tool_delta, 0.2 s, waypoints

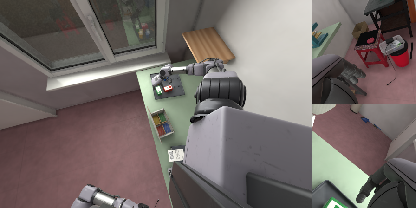R 7 845 486, 3 100 1, -95 3 -32, 46, tips 24 -11 124, 22 60 125, 5 40 64, -11 40 66, -27 37 59. L -319 854 -372, -9 100 -1, -78 -6 62, 96, tips 15 12 123, 26 -105 124, 5 -106 125, -16 -106 122, -40 -102 103. Base. Head -74 69. Camera 924, 0 93 36, 100 0 0

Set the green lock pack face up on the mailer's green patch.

R502507522500499500499t500500500i500500500m500500500r500500500l500500500 L500500500 B500500500
